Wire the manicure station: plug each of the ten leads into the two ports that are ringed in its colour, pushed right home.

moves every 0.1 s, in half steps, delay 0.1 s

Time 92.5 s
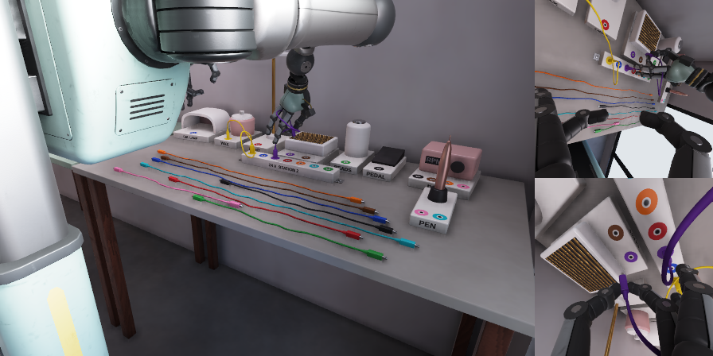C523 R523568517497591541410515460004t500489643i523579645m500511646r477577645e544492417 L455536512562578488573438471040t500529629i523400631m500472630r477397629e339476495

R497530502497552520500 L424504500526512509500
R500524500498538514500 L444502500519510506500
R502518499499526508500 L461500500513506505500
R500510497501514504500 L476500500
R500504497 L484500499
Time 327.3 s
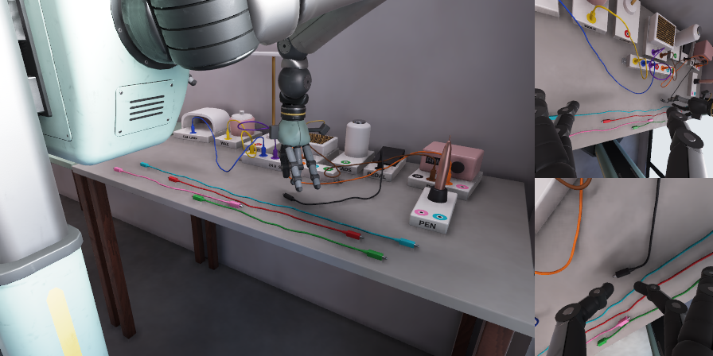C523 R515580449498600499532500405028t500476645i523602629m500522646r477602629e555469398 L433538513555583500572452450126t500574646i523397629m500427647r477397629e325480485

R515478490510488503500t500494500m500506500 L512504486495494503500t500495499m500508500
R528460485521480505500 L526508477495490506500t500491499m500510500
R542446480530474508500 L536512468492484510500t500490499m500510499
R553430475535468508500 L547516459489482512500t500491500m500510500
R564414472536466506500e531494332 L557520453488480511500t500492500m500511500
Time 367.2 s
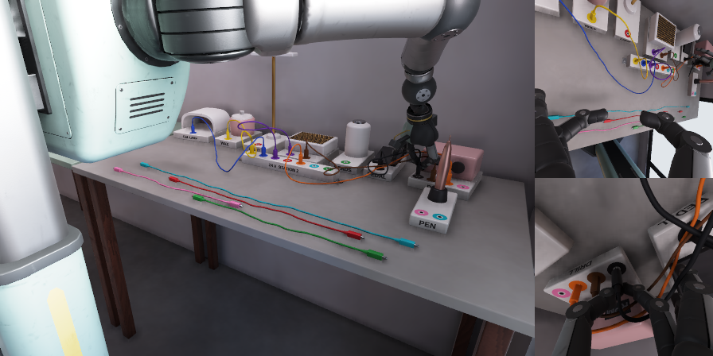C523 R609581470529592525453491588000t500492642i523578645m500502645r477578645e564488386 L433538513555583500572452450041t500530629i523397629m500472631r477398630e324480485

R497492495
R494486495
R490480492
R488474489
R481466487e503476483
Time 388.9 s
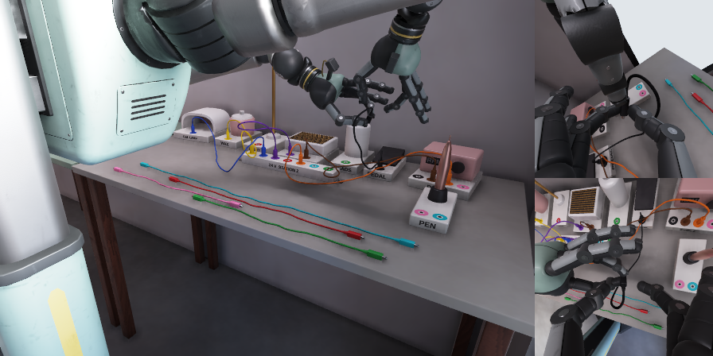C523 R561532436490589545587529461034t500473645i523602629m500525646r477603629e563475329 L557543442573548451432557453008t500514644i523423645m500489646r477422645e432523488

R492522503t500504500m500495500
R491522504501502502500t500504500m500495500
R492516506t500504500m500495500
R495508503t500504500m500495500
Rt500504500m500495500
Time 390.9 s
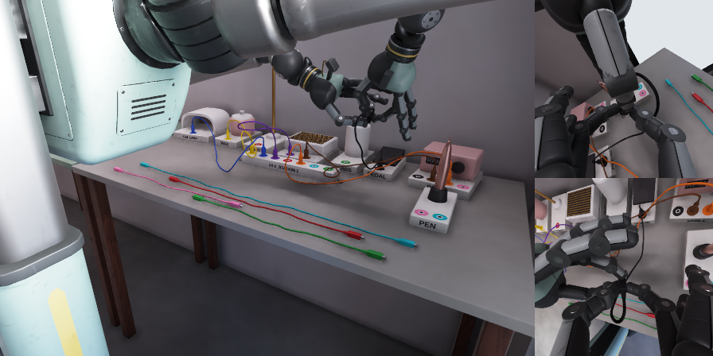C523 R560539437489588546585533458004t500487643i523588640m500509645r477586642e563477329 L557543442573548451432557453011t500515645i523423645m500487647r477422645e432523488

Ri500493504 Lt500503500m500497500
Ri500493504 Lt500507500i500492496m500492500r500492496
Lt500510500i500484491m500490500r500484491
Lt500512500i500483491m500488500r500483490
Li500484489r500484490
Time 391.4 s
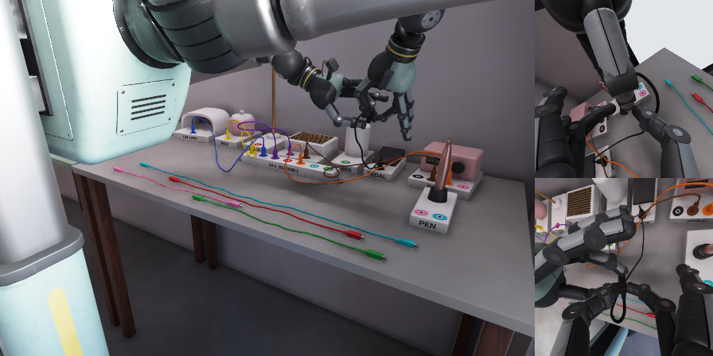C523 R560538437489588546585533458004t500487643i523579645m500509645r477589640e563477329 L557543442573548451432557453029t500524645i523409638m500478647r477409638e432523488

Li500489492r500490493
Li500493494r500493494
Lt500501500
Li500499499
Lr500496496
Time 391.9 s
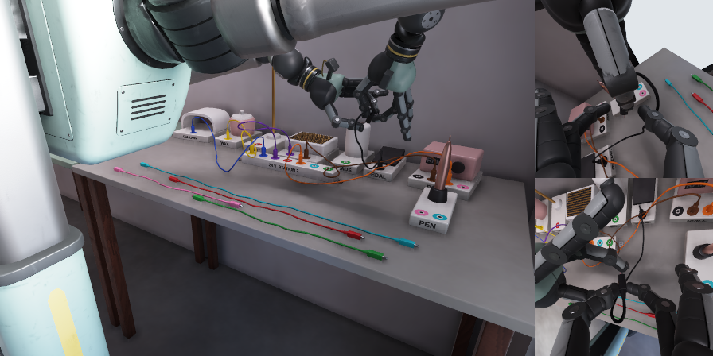C523 R560538437489588546585533458004t500487643i523579645m500509645r477589640e563477329 L557543442573548451432557453040t500530645i523400632m500473647r477401632e432523488

Lr500496496
R499494496 L491494504i500496497
R504490492498502501500 L484488509
R508486490497516507500 L475484513i500498498
R511486492494534512500 L467482519503502498500
R518484502489556520500 L457480525515506494500r500496496
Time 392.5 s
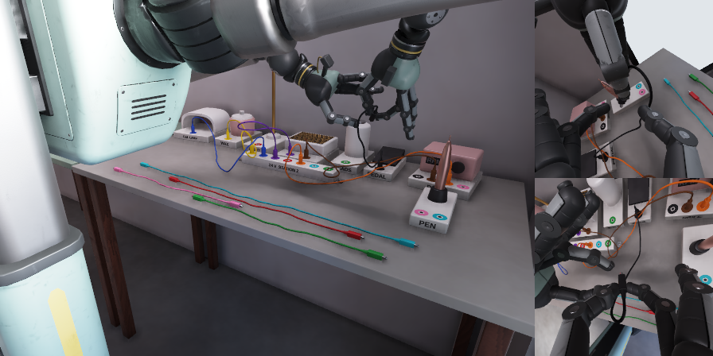C523 R563536435490588546577536447004t500487643i523579645m500509645r477589640e563477328 L552540445573548452432557454040t500530645i523397629m500472647r477402633e428523491

R522484514487572524500e505470531 L451478527531514488500e464470535
R522486524487578526500 L446482528549524480500
R519488531488580525500 L443488527564532477500
R516494533490582524500 L443490527572536477500r500496496
R516496533493584522500 L443492527572540477500
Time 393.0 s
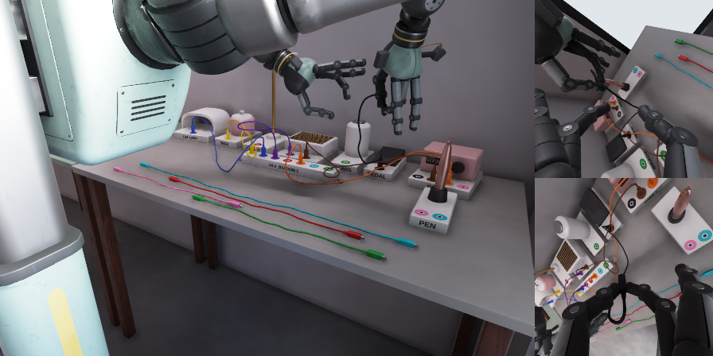C523 R568534441498592540521540411004t500487643i523579645m500509645r477589640e564471336 L540537452572555458438578496040t500530645i523397629m500472647r477402633e419516499

R513496532496582522500e503478549 L444494525568540479500
R512496535496584522500e502476555 L442496526572542481500
R511498536499584520500e500480556 L442498526571544482500r500496496
R511498536501584519500 L443500527570546485500
R511498534501584519500 L445500526567546487500
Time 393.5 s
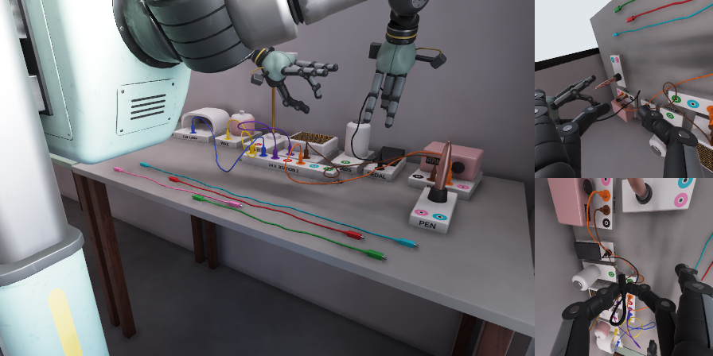C523 R573534450508593535445533423004t500487643i523579645m500509645r477589640e565465350 L525536459569566470465567566040t500530645i523397629m500472647r477403634e408503506

R514500534503584518500 L444498525568548489500
R516504533504584517500 L442500526569550491500
R517504532508584514500e492488555 L442500526567550492500r500496497e464454508
R518504529509584513500e487478551 L444498525565550496500
R518504526511584512500e488486550 L444498525565552498500
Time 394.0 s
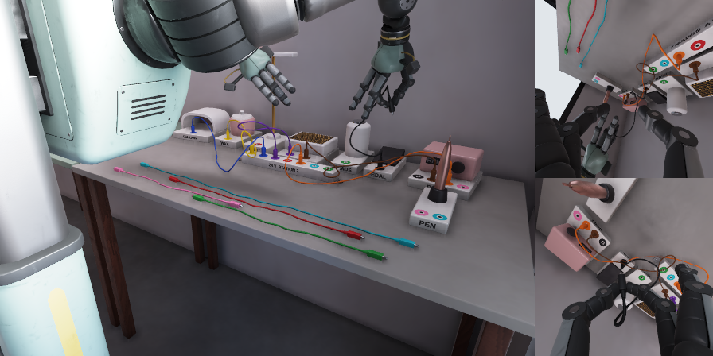C523 R578535459518594529403522488004t500487643i523579645m500509645r477589640e564463364 L510537467565574484510513599040t500530645i523397629m500472647r477402633e398491509

R522508524514584512500e493500549 L442500526565554498500r500496496
R525512522514584512500e493506546 L444502525563554500500
R527514518514582510500e489498544 L447500525562554505500r500496497
R528514515516580509500e490500541 L445500526563556507500r500497498
R527514510516572506500e495512535 L444498525562556508500r500496497
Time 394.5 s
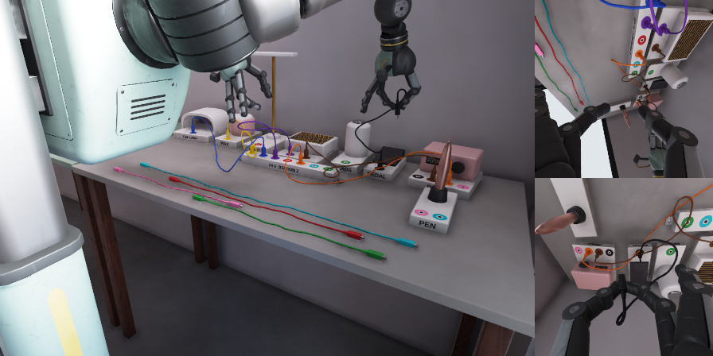C523 R585538465527594522422508562004t500487643i523579645m500509645r477589640e561461375 L495537475560580499557459571040t500530645i523397629m500472647r477399631e388481509

R527516508513556505500e498518528 L444500525559556510500r500499499
R529518504510540503500e499516523 L446500523560556512500
R530520501508528501500 L444502525559556515500
R526514499504514499500 L453500521549550514500
R520512498 L463500516538540512500
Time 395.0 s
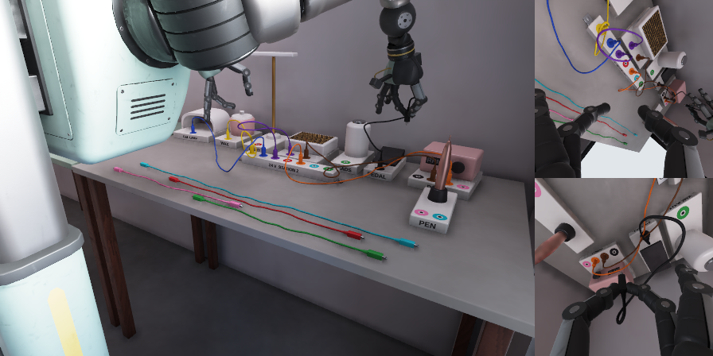C523 R593544467532593519455497589004t500487643i523579645m500509645r477589640e561465381 L481538482554583513583445505040t500530645i523397629m500472647r477398629e379474508

R513508498 L472500512529528509500
R509506499 L479500508519518506500
R506502498 L486498505510510503500
L491498501
R499498498 L496498501
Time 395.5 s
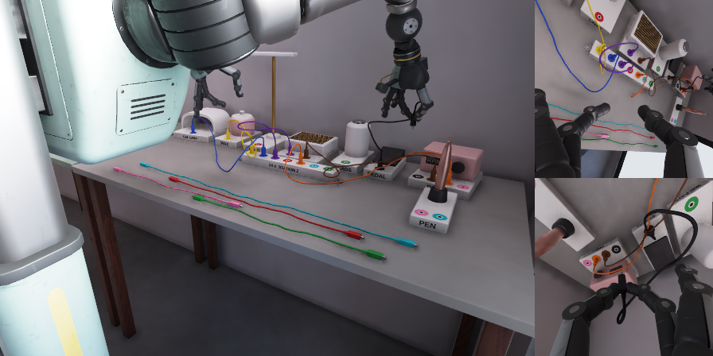C523 R597546467533593519455498589004t500487643i523579645m500509645r477589640e561466382 L475538485552583518585452477040t500530645i523397629m500472647r477398629e374473507

hold
L499498498
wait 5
L498498497
Rt500536475m500449450
hold
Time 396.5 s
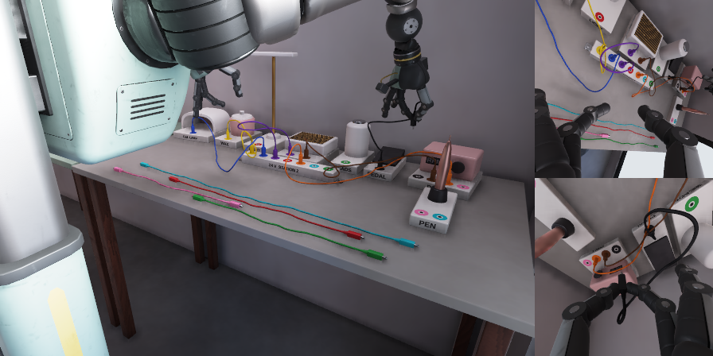C523 R597546467533593519455498589004t500487643i523579645m500509645r477589640e561466382 L475538485552583518585452478040t500530645i523397629m500472647r477398629e374473507

L499500498
R499500498
R498508497501500502500
R499518496 L499498498
R503528493503500500500
R504536492504498502500
R506548491504498502500
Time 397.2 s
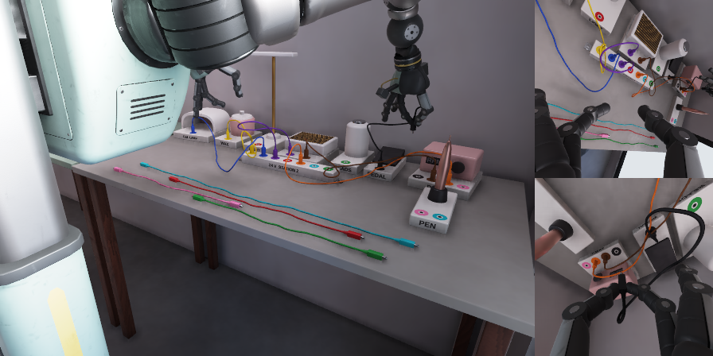C523 R598550467532593520455496589004t500487643i523579645m500509645r477589640e562469381 L475538485552583518585452478040t500530645i523397629m500472647r477398629e375473507

R508558490504498502500t500537474m500449451
R508560490504498502500
R510562490504498502500e506528498
R511558495
R512558496503500500500
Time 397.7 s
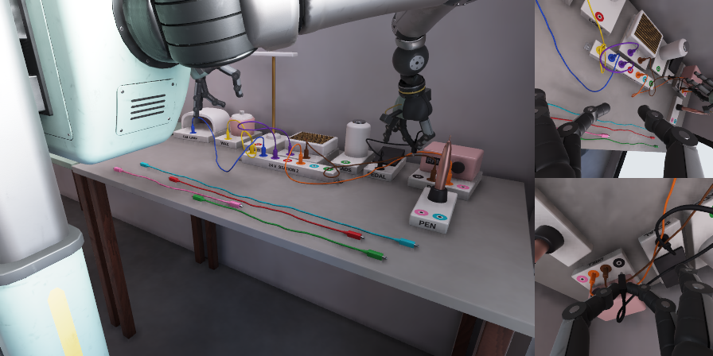C523 R600565465529593523453492588004t500487643i523579645m500509645r477589640e565476378 L475538485552583518585452478040t500530645i523397629m500472647r477398629e374473507

R518544505
R523530508501498502500
R521516512
R516508509
R507502507
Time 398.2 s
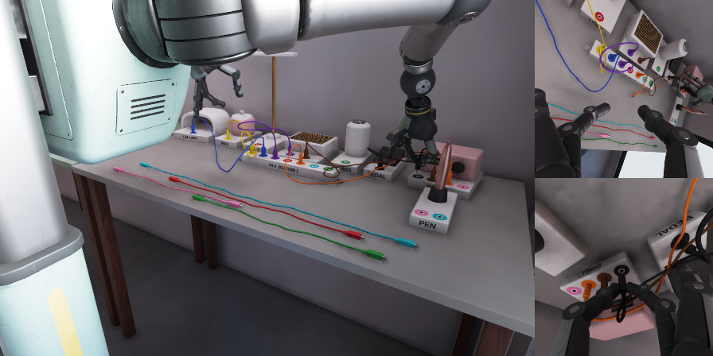C523 R606577467528593525453491588004t500487643i523579645m500509645r477589640e565483382 L475538485552583518585452478040t500530645i523397629m500472647r477398629e375473507

R505498504
hold
hold
hold
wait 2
R496504498
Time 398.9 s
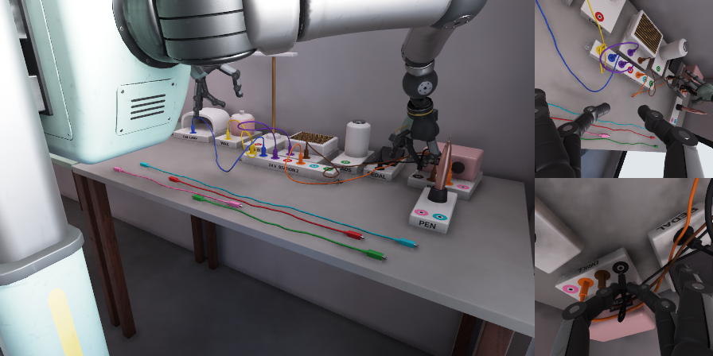C523 R607577467528593525453491588004t500487643i523579645m500509645r477589640e564483383 L475538485552583518585452478040t500530645i523397629m500472647r477398629e374473507

R496510498502500499500
R498510497
R499508498
R497506500
R497504500
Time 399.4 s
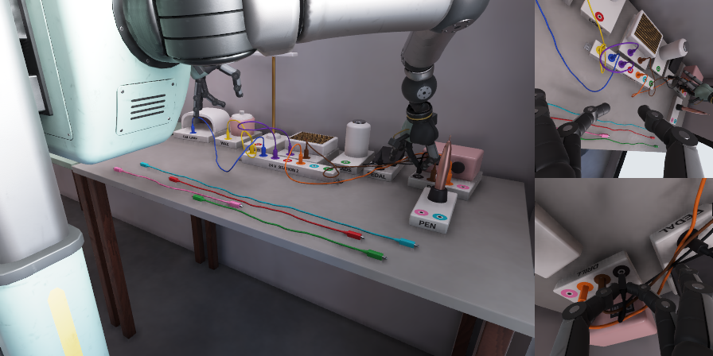C523 R607580467528593525452491587004t500487643i523579645m500509645r477589640e565485383 L475538485552583518585452478040t500530645i523397629m500472647r477398629e374473507

R499504498
R499506498
hold
hold
hold
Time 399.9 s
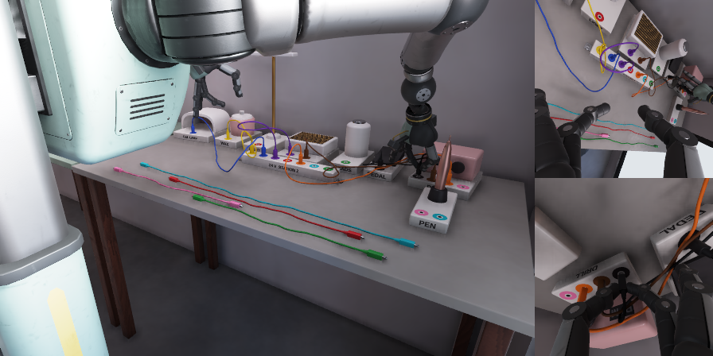C523 R607581467528592526452490587004t500487643i523579645m500509645r477589640e565486383 L475538484552583518585452478040t500530645i523397629m500472647r477398629e375473507

R498504497
R498506497
R499508496
R499510496
hold
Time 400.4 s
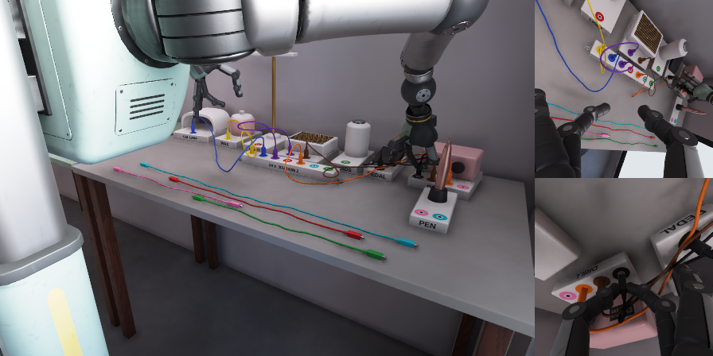C523 R607581467529592526452490587004t500487643i523579645m500509645r477589640e565486383 L475538484552583518585452478040t500530645i523397629m500472647r477398629e375473507

hold
hold
R498512497
R498516497
R497518495
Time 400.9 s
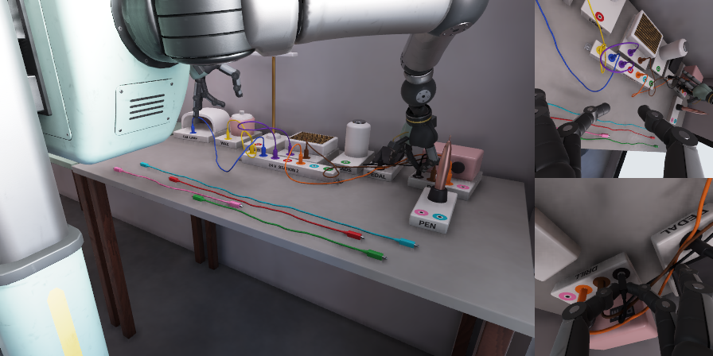C523 R607582468529592526453490587004t500487643i523579645m500509645r477589640e565486383 L475538484552583518585452478040t500530645i523397629m500472647r477398629e375473507

R497522495
hold
R498520494
hold
hold
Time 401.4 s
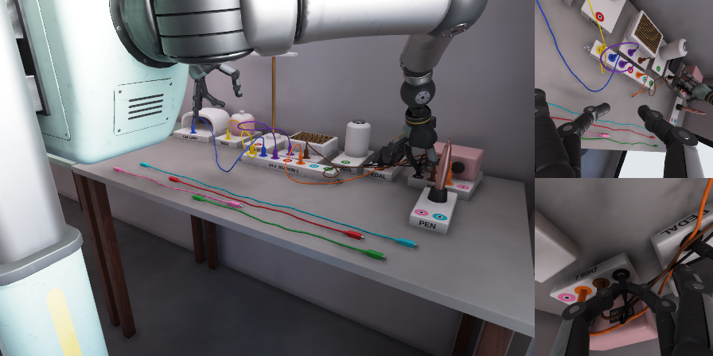C523 R607582468529592526452490587004t500488642i523579645m500509645r477589640e565487383 L474538484552583518585452478040t500530645i523397629m500472647r477398629e375473507

R497522492
R497524492
R499526491
R499528491
hold
hold
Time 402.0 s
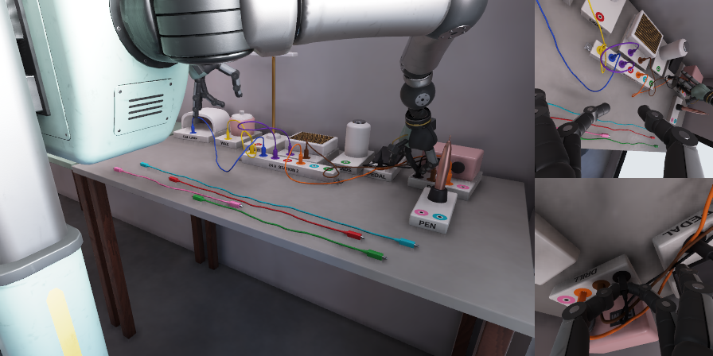C523 R607583467529592526452490587004t500488642i523579645m500510645r477589640e565487383 L474538485552583518585452478040t500530645i523397629m500472647r477398629e375473507

hold
R499522491
R499524491
R499526491
hold
hold
R498526494
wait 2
R497512495
R496498498
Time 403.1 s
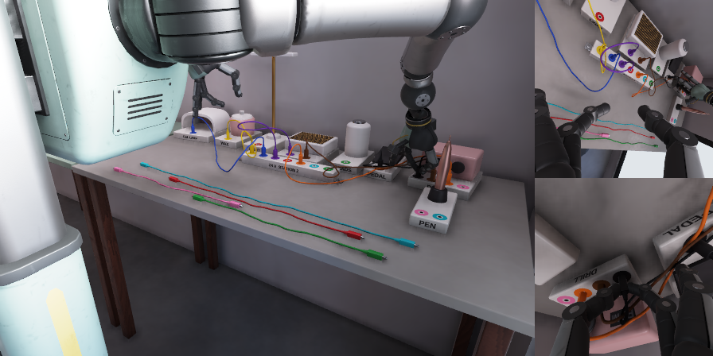C523 R607583467529592527453490587004t500489642i523579645m500510645r477589640e565488383 L474538484552583518585452478040t500530645i523397629m500472647r477398629e375473507

R497496500e495490511
R496496498e496494512
hold
hold
hold
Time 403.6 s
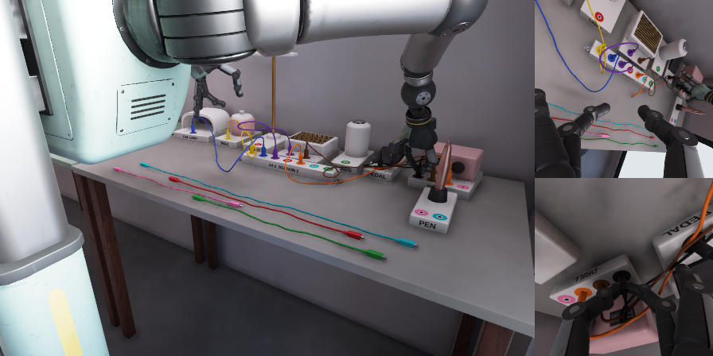C523 R607583467528593525452490587004t500488642i523579645m500510646r477589640e564486383 L475538485552583518585452478040t500530645i523397629m500472647r477398629e375473507

hold
Rt500532479i500502499m500451457r500501499
Rt500517491i500511494m500470480r500504497
Rt500496501i500517489m500500498r500511491
Rt500489503m500512501
Rt500487503i500513491m500513501
Rt500489502i500509493m500513501
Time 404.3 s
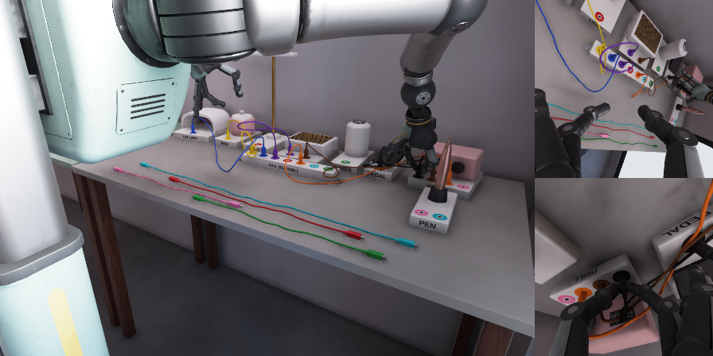C523 R607583467528593525452491587015t500483644i523594636m500515646r477594637e564486383 L475538485552583518585452478040t500530645i523397629m500472647r477398629e375473507

Rt500495500i500507495m500505500
Rt500499500m500501500
Rr500505496
Rt500501500
R499492498
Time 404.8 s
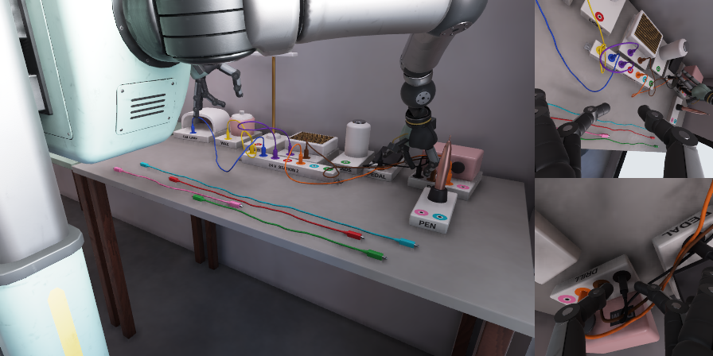C523 R607583467528593525452491587029t500476645i523603629m500522646r477597634e564486384 L475538485552583518585452478040t500530645i523397629m500472647r477398629e375473507

R499486498r500504497
R499474498r500504496
R496458498
R492442496r500503497
R491430494
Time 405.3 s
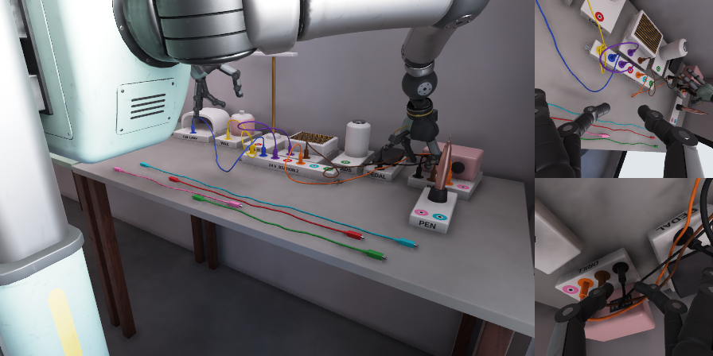C523 R607576467528592526452490587029t500476645i523603629m500522647r477601630e565483382 L475538485552583518585452478040t500530645i523397629m500472647r477398629e375473507

R491418494
R491416494e495460496
R487416495e492456496
R480418497
R477426499
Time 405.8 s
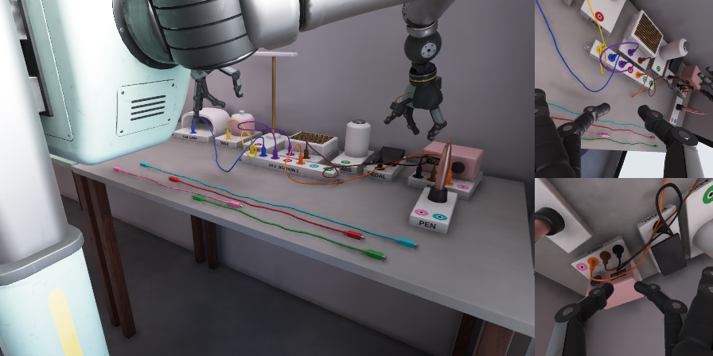C523 R604555466528592526452490587029t500476645i523603629m500522647r477602629e564473378 L475538485552583518585452478040t500530645i523397629m500472647r477398629e374473507

R477440502
R481462501
R490482500
hold
hold
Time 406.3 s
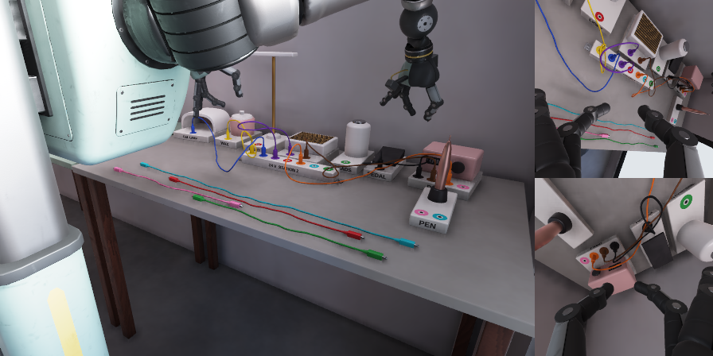C523 R600544466528593525452490587029t500476645i523603629m500522647r477603629e563467376 L475538485552583518585452478040t500530645i523397629m500472647r477398629e374473507

hold
hold
R497482500
R499462498499498498500
R495442493493488497500
R491438480488474496500
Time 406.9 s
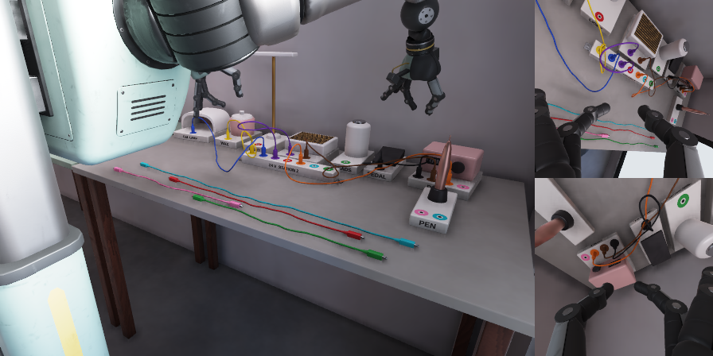C523 R600539466528593525451492587029t500476645i523603629m500522647r477603629e563465376 L475538485552583518585452478040t500530645i523397629m500472647r477398629e375473507

R478466447482458495500e498474470
R466504414478446496500e508488438
R462528397476440497500e513504425
R461536395477438499500e512514423
R458536395477438499500e509518423
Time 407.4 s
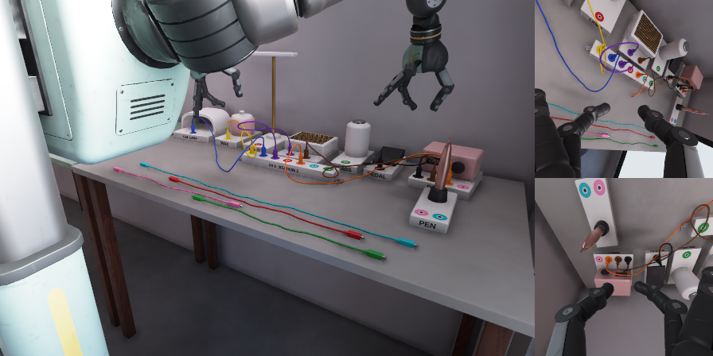C523 R592537444521596519415509551029t500476645i523603629m500522647r477603629e564462359 L475538484552583518585452478040t500530645i523397629m500472647r477398629e374473507

R457532393478436501500e505522421
R457530393480436502500e502526423
R459532397481438501500e499532425
R459542399482436503500e497538433
R461556405483436504500
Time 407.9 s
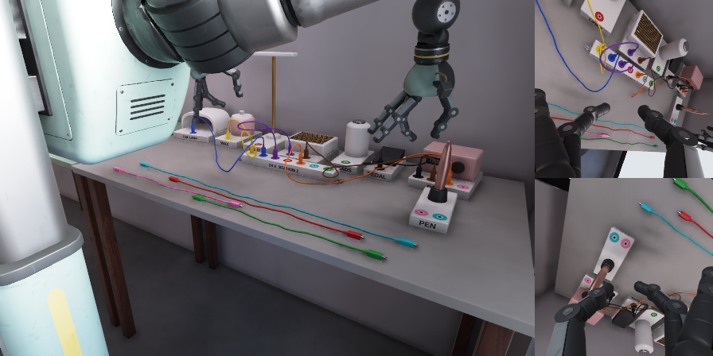C523 R583546419514598512401514498029t500476645i523603629m500522647r477603629e564468340 L475538484552583518585452478040t500530645i523397629m500472647r477398629e374473507

R466570414483434504500
R471580427485436506500
R475590440486436508500
R477598446489436508500
R482588461492444506500
